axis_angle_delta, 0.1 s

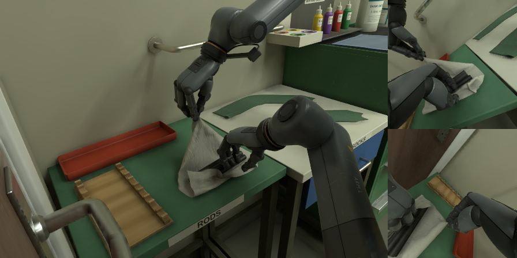R 564 82 143, 14 -2 -99, 16 99 0, 0, tips 15 43 123, 24 50 125, 6 48 125, -13 48 121. L 445 52 35, 20 0 -98, -98 2 -20, 12, tips 17 -34 122, 25 -62 125, 6 -64 124, -14 -63 121. Camera 125 480 425, 66 -58 -48, -69 -72 -7

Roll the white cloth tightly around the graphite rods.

right position: 0.0 0.0 0.0; thumb: 0.8 3.5 -1.9; index: -0.2 -2.3 -1.2; middle: 0.0 -1.1 -0.6; ring: -0.1 0.0 0.0
left position: 0.0 0.0 -0.8; rotation: 0.32 -0.16 0.93 0.2; gripper: 1.5; thumb: 0.0 0.4 0.1; index: 0.0 -0.1 0.0; middle: 0.0 0.1 0.0; ring: 0.0 0.0 0.0
